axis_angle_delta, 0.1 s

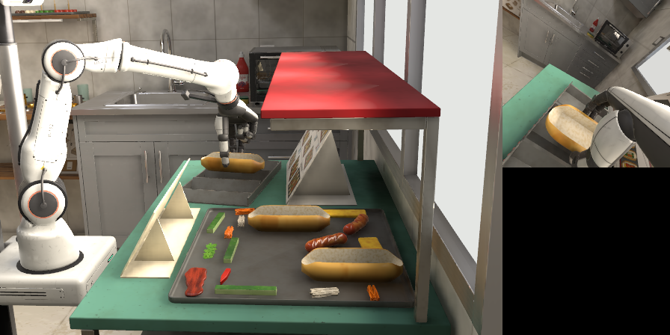R 515 338 88, 0 -1 -100, 20 98 -1, 86, tips 22 13 176, 33 120 178, 9 121 178, -15 61 79, -31 60 72. Base. Camera 720 -1406 540, -8 96 -27, 100 8 -2

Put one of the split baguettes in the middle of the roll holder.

position: 0.1 -0.1 -1.7; rotation: 0.78 -0.11 0.62 0.5; gripper: 7.1; thumb: 0.0 1.0 0.0; index: 0.0 -0.4 0.0; middle: 0.0 -0.5 0.0; ring: 0.0 0.0 0.0; little: 0.1 -0.1 0.0
base: 0.0 0.0 0.0
